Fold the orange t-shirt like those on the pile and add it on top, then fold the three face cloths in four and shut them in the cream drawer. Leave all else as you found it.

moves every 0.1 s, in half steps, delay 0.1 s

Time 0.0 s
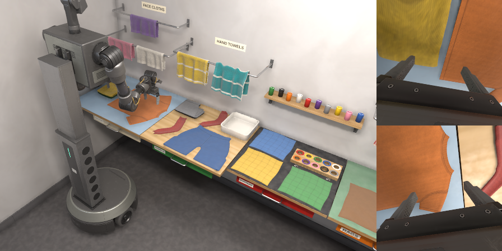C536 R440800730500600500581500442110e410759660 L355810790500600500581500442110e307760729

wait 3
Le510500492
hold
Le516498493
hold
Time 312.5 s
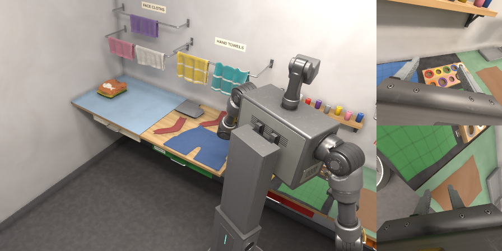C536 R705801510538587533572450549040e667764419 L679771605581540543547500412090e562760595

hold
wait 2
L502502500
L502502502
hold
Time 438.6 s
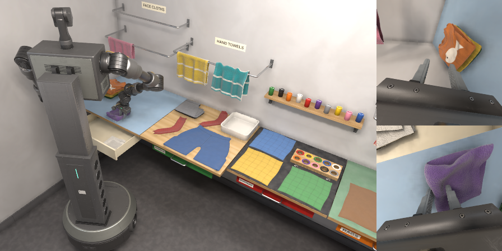C536 R383828720480595525423469555031e453735687 L337776780522550584482586453045e267759685

hold
R500500500500500500496
hold
R500500498500500500496
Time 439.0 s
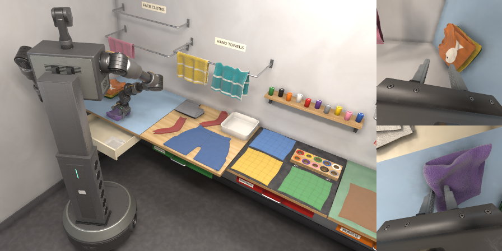C536 R383828721480595525423469555023e453735687 L337776779522550584482586453045e267759685

hold
R500502500500500500496
R500502500
R500502500500500500496
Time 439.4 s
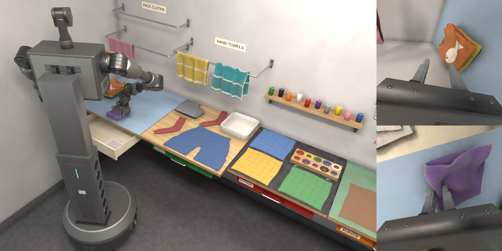C536 R383828721480595525423469555016e453735687 L337776779522550584482586453045e267759685

hold
R500502500500500500497
hold
R498492502502500502497
R495478503503500505500
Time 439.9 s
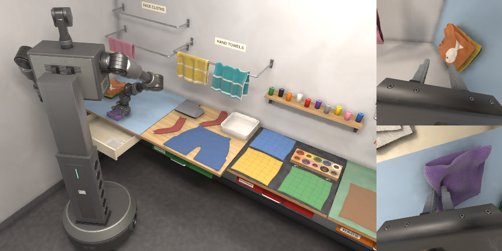C536 R383828721480595525423469555013e453735687 L337776779522550584482586453045e267759685

R493468505505500507497
R493464505506500508500
R489456504508500510500
R485444505508500510500
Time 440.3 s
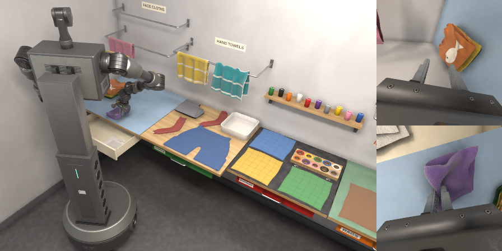C536 R382823721476593528424464554010e456734686 L337776780522550584482586453045e267759685

R482434506509500512500
R480432508509500512500
R471438500508500510500
R453444491505500507500
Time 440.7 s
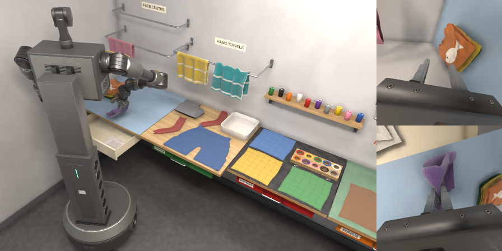C536 R378810722469589533427455552010e461730685 L337776780522550584482586453045e267759685

R440450484503500505500
R435450481503500505500e461496534
R428464475
R419486467
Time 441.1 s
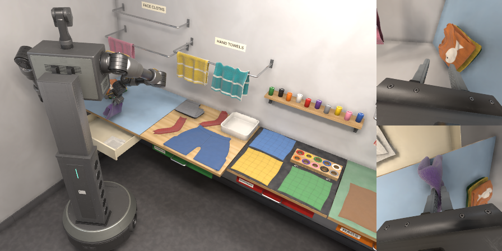C536 R368799720465587536429451551010e456729690 L337776780522550584482586453045e267759685

R412504462
R408508461
R406508460
R408508461
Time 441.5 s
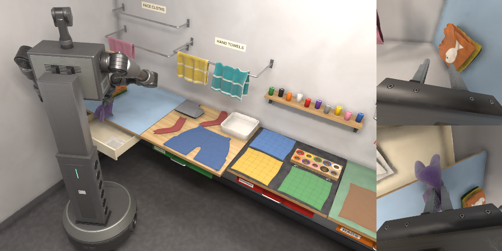C536 R351798712465586536430450551010e441735695 L337776779522550584482586453045e267759685

R418522465
R434544475e442526493
R447562480e457518492
R453566483e458514495
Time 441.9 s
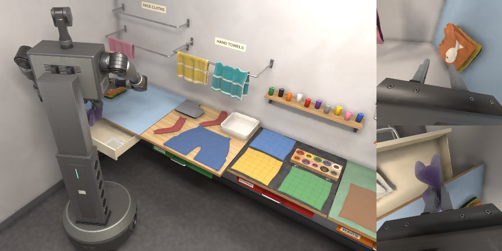C536 R334803705465587536429451551010e424742694 L337776779522550584482586453045e267759685

R464552488
R483524494
R496504499
hold
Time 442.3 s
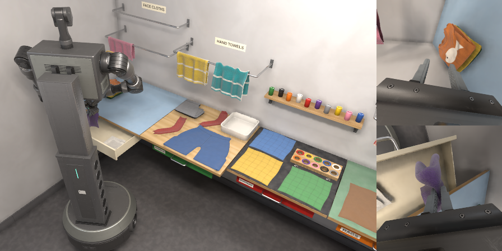C536 R326813703465587536429450551010e417744693 L337776780522550584482586453045e267759685

hold
R502500500502500500500
R500500500
hold
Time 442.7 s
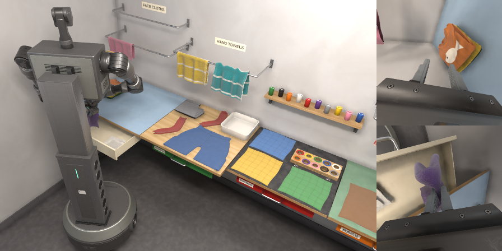C536 R327813703465586536430450550010e418744693 L337776780522550584482586453045e267759685

hold
hold
hold
hold
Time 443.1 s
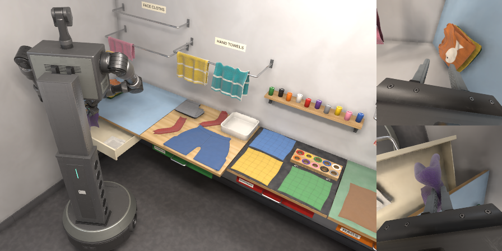C536 R327813703465586536430450550010e418744694 L337776779522550584482586453045e267759685

hold
hold
hold
hold
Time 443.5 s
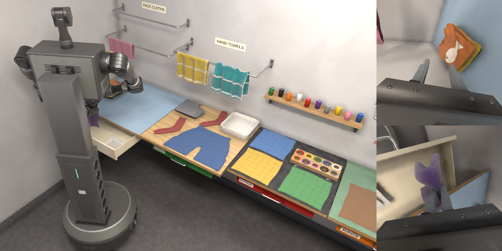C536 R327813703465586536430450550010e418744694 L337776779522550584482586453045e267759685

hold
hold
hold
hold
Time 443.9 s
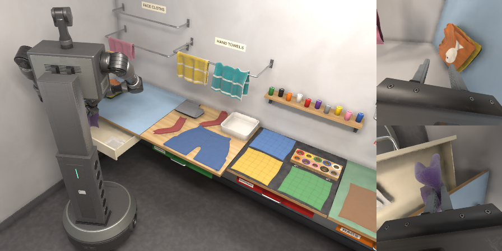C536 R327813703465586536430450550010e418744694 L337776780522550584482586453045e267759685

hold
hold
hold
hold
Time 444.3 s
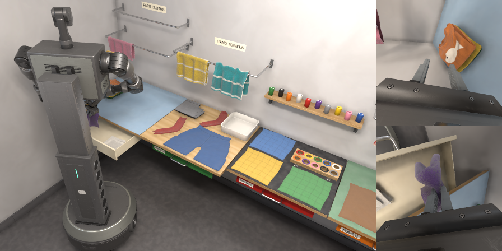C536 R327813703465586536430450550010e418744694 L337776779522550584482586453045e267759685

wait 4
R490522506
R481544512
R474554515
R479552512
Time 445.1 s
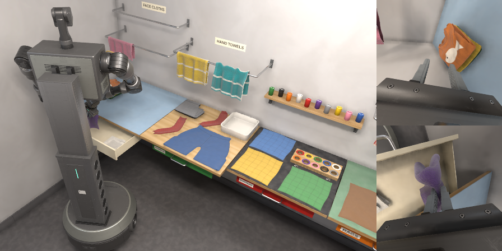C536 R324819704465586536429450550010e415744694 L337776779522550584482586453045e267759685

R503544495
R530536478
R545532465
R547532464
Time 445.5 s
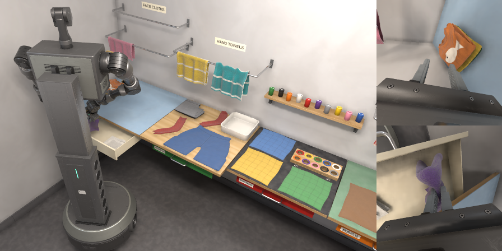C536 R326828702465586536429450550010e413746692 L337776780522550584482586453045e267759685

R547536464498500500500
R547540466497500497500
R549544464495500495500
R547544466495500493500
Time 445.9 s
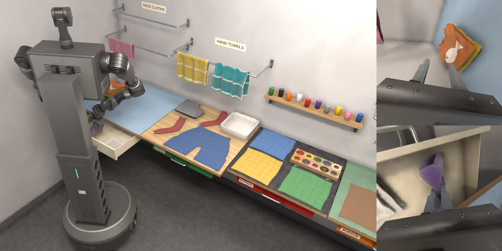C536 R336836695466587535429452551010e419747689 L337776780522550584482586453045e267759685

R540538470494500492500
R530532476492500490500
R525530481492500490500e498508491
R522528483492500488500
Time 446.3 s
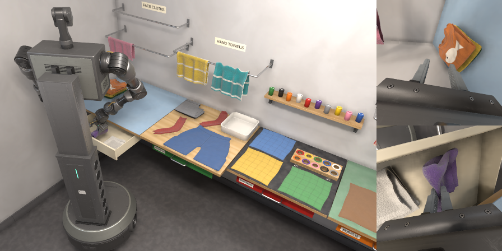C536 R344843690471591531426459553010e422750686 L337776779522550584482586453045e267759685

R524530483492500488500
R522528483492500490500
R520524484492500490500
R517520487492500490500
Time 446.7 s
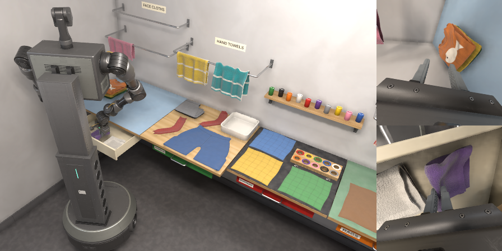C536 R348849686478594526423467555010e422751684 L337776779522550584482586453045e267759685

R515518489492500490500
R515518489492500490500
R512518491492500490500
R512518491494500490500
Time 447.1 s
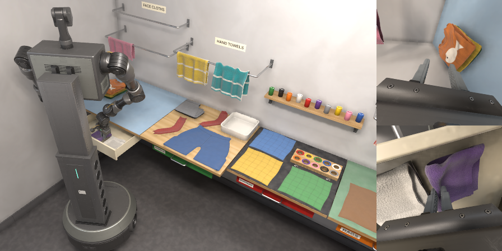C536 R351853684485596521421475556010e420753682 L337776780522550584482586453045e267759685

R508512492
R503504495498500498500
hold
hold
hold
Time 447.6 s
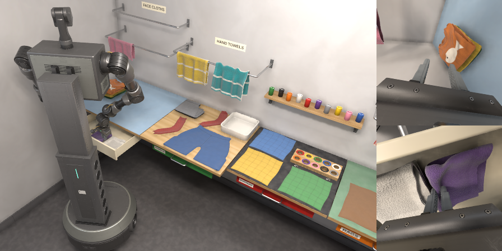C536 R353855683488597519421479557010e419754680 L337776779522550584482586453045e267759685

R500498502500500500511
R497494503500500500524
R495492505
R495492505
R495494503
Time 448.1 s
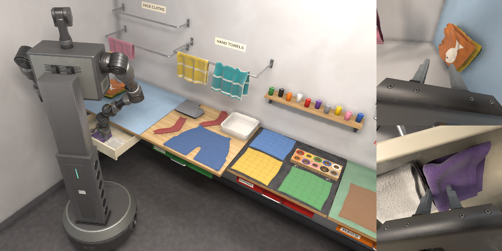C536 R352854684488597519421479557034e419754681 L337776779522550584482586453045e267759685

R498494500
R500488498
R502482498
R502478500
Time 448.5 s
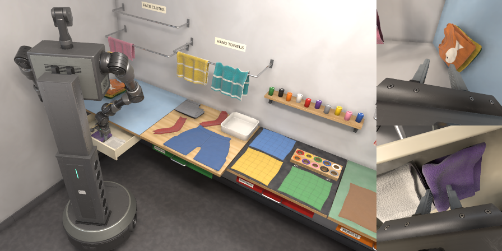C536 R352852684488597519421479557034e419754681 L337776779522550584482586453045e267759685

R498474500
R478466507497500495500
R451458516495500493500e451502507
R436452520494500492500e430502509
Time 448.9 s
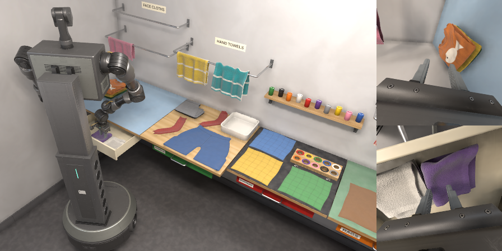C536 R351847684489598519420480557034e420753682 L338776779522550584482586453045e267759685

R438454521494500492500
R460472513
R485490505
hold
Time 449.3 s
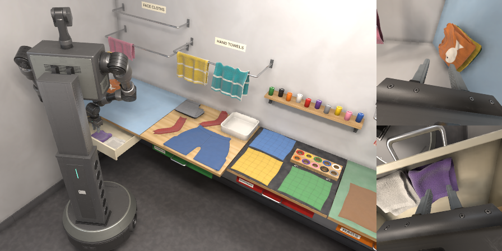C536 R339838688493599515419486558034e407753683 L337776780522550584482586453045e267759685

hold
hold
R474522490486500497500
R452542479476498497500
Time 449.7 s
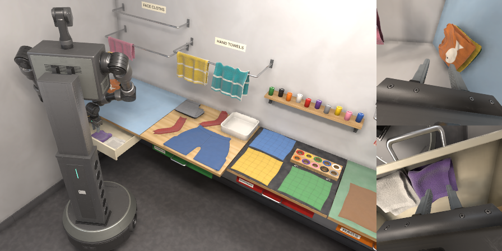C536 R339838688493599515420486558034e407753683 L338776779522550584482586453045e267759685

R457546480480498498500
R484540490
R498538498
R502538498500500500500
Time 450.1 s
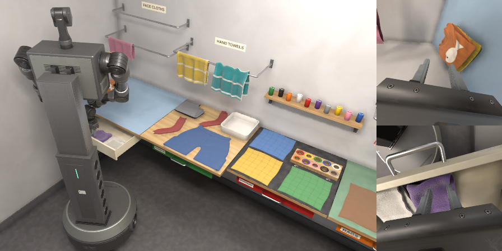C536 R332847684496600503419495558034e395754680 L337776780522550584482586453045e267759685

R502540498
R498536500
R498522500
R500508500
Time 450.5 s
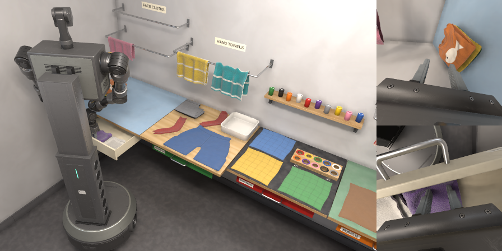C536 R333855684496600503419495558034e392755678 L337776779522550584482586453045e267759685

R502502500
R502498500
R503476503502500500500
R505450505
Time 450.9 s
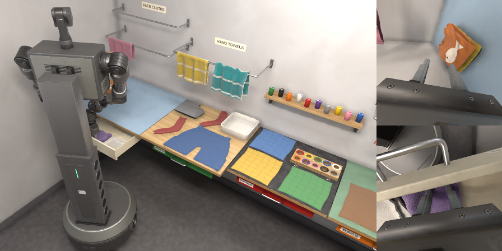C536 R332855684496600503419495558034e392755678 L337776779522550584482586453045e267759685

R505434507504500501500
R506432508504502501511
R517436516508502502500
R524436528514502503500
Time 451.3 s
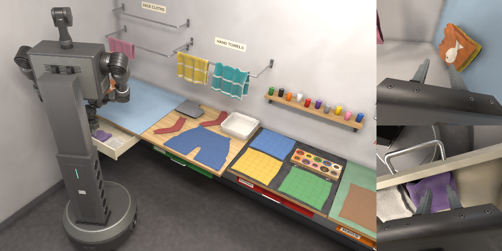C536 R333844685495600505419493558034e398754681 L337776780522550584482586453045e267759685

R529438535518502502500
R531438536518502502500
R531438536518502504500e541484519
R529440535516500504500
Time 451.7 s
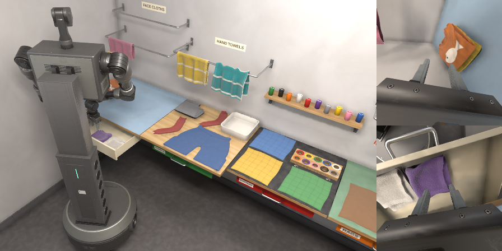C536 R338831691493598516420485558045e407752684 L337776780522550584482586453045e267759685

R519462523510500502500
R508486510
hold
hold
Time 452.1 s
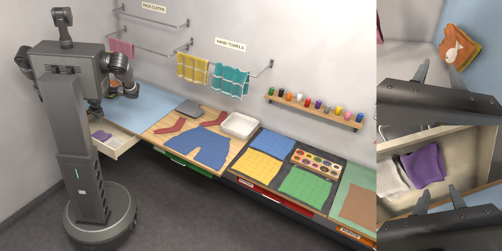C536 R342823696491597523421479557045e412750687 L337776780522550584482586453045e267758685

hold
R519478523506512508500 L503486507502502498500
R541454546513524515500 L503472513
R554442561516528520500 L504464517502502498500
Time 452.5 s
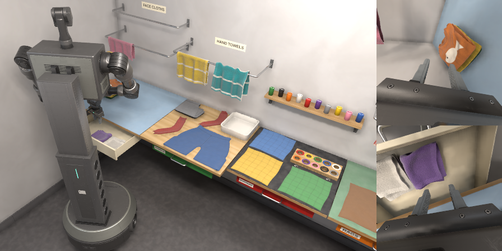C536 R343822697490596525422477559045e413750687 L337775780523550584482587453045e267758686

R554444559516528520500 L507466516502502500500
R554442561516530520500 L505466515502502500500
R550442561516530522500 L503466515502502500500
R550442561514528522500 L503466515504502499500
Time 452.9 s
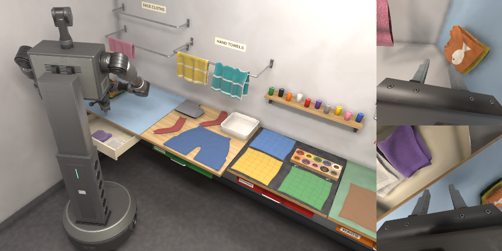C536 R354810710483591538440460570045e431746687 L338768783524548584482587455045e267757689

R552440561516528520500 L504466517
R552442559516528520500 L507466516502502498500
R554442559516528520500 L505466515502502500500
R554440559516528520500 L505466515502502500500
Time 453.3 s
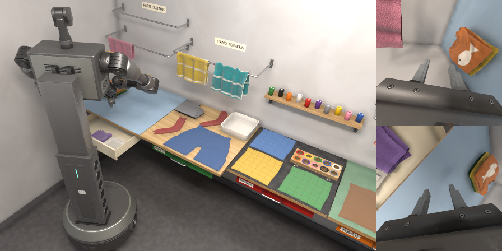C536 R364799723479584550462446575045e447740686 L339762787525547585482588457045e268755692

R554438559516530520500 L505466515502502498500
R552440559516530520500 L505466515502502498500
R554440561516530522500 L502464517504502499500
R554440561516528522500e545466490 L502464517
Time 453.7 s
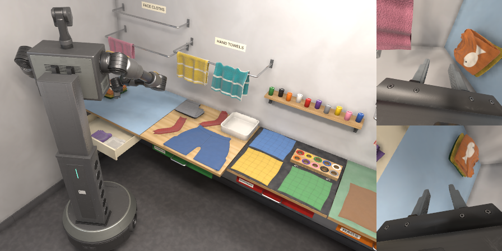C536 R375787735480575563486434574045e459733684 L340755790526545585482589459045e269753695

R552436559516526518500 L505466515502502500500
R538422558518524510500 L505456522502504500500
R519410553516518504500 L506448528502504498500
R506402553516514500500 L505444532502504498500
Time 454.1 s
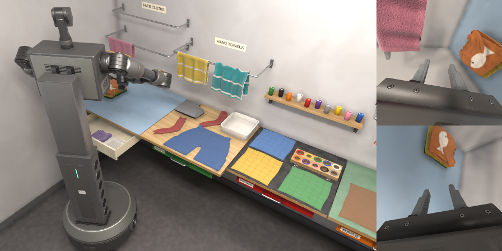C536 R385773747484565574508426567045e466727683 L341747793528543586480590461045e271751698

R505402552515514497500e454528520 L505444532504504499500
R505402550515514495500e420568509 L506442530504506499500
R508408547515516495500e391596494 L508446528
R510410545515516497500e381590491 L506444528502504500500
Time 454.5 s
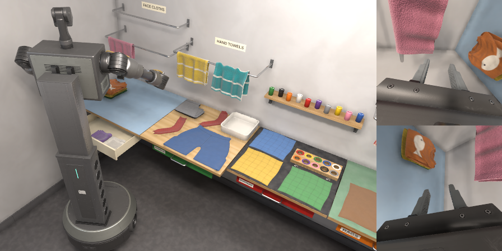C536 R385753758491557582513419557045e457733686 L342736800531541586480591464045e276747703

R512406546515516497500e390558506 L507442530502504500500
R512402548515516495500e420514529 L507442530504504499500
R509400549517516496500e448480550 L507442532504504499500
R509400549517516496500e470460559 L507442532502506498500
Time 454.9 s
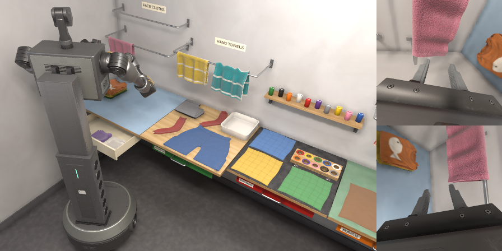C536 R388735768501548588517413547045e436745686 L343724806533540586479592466045e281742709

R507400549517516498500e484446562 L507442532502506498500
R507400549515516497500e490436563 L507440530
R508400547515514497500e496428563 L508442528504504501500
R505430532511510498500e501446541 L504460519
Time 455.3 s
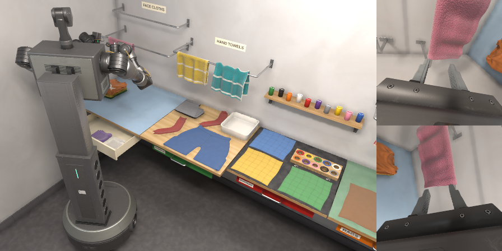C536 R389715778512538592520408535045e431735698 L345712813537538585479592468045e287735715

R503470513e502474519 L502484509
Re501496504
L500498498
hold
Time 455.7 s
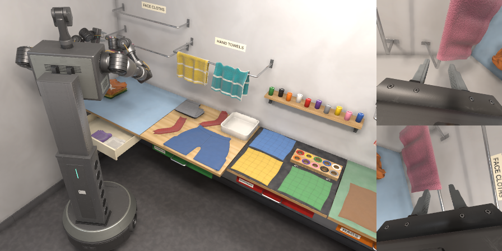C536 R390706782517533593521407530045e430729704 L345707816538537585478593470045e289731717

R504504509498500502500 L505504507
R512518538491502504500 L518518529496502501500
R523530563486504509500 L533530546493502505500
R530538575481504512500 L541532554490502506500
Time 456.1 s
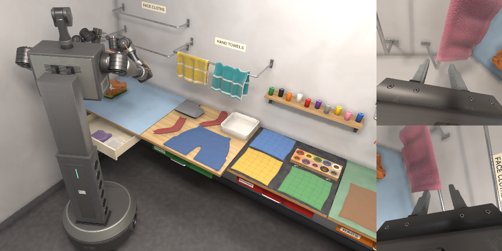C536 R391707785517536592522408532045e431727705 L346709817538538585478592469045e289730718

R528534568483504511500 L538532552493502505500
R516524549490502506500 L527522537
R505516532 L513514525
R501512523 L508508520500500500500
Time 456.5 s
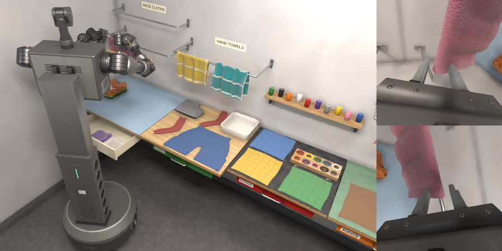C536 R396714798517546587529413540045e436718709 L354715828538543582475590465045e294721723

R503512521 L510510521
R505514524 L511512523
R508516527 L513514523
R506514526 L513512523
